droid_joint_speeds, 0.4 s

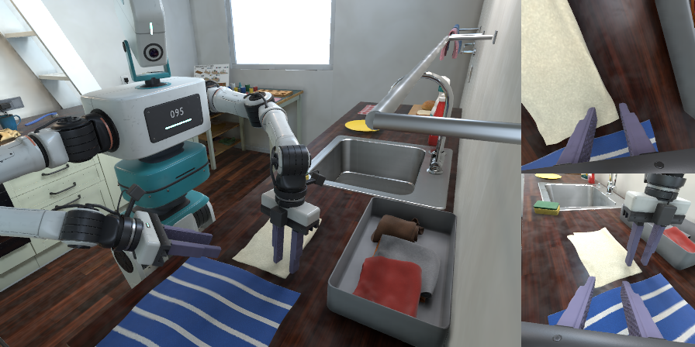R joints 89 91 -107 129 -56 28 126, 403 -189 1002, 39 75 -53, 89 -47 0, 43. L joints 92 -16 -105 34 -71 82 -53, 543 -90 938, -4 -7 -100, 98 -19 -3, 38. Torso joints 396. Base. Camera 823 -566 1444, -52 73 -44, 83 55 -6

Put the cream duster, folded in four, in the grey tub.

[0.00, 0.00, 0.00, 0.00, 0.00, 0.00, 0.00, 0.66, -0.05, 0.03, -0.02, 0.05, -0.02, -0.08, 0.10, 0.70, 0.000, 0.000, 0.000, 0.000]
